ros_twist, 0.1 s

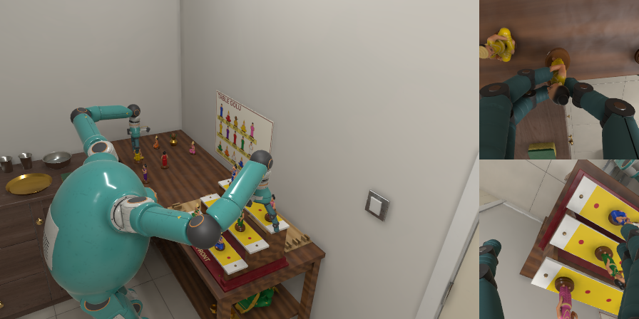R 402 -417 1139, 1 0 -100, -53 85 -1, 126, tips 0 -75 145, 12 75 146, -12 74 146. L 316 647 967, 0 1 -100, -16 -99 -1, 10, tips 0 12 145, 12 -15 146, -12 -15 146. Base. Camera -233 -1259 1907, 49 75 -45, 85 -52 5

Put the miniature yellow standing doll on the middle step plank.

right_twist: {linear: {x: 0.000, y: 0.000, z: 0.000}, angular: {x: 0.00, y: 0.00, z: 0.00}}
right_gripper: {position: 0.126}
right_thumb: {thumb_x: 0.000, thumb_y: 0.000, thumb_z: 0.000}
right_index: {index_x: 0.000, index_y: 0.000, index_z: 0.000}
right_middle: {middle_x: 0.000, middle_y: 0.000, middle_z: 0.000}
left_twist: {linear: {x: 0.016, y: -0.170, z: 0.127}, angular: {x: 0.00, y: -0.02, z: 0.48}}
left_gripper: {position: 0.000}
left_thumb: {thumb_x: 0.000, thumb_y: 0.000, thumb_z: 0.000}
left_index: {index_x: 0.000, index_y: 0.000, index_z: 0.000}
left_middle: {middle_x: 0.000, middle_y: 0.000, middle_z: 0.000}
cmd_vel: {linear: {x: 0.000, y: 0.000}, angular: {z: 0.00}}
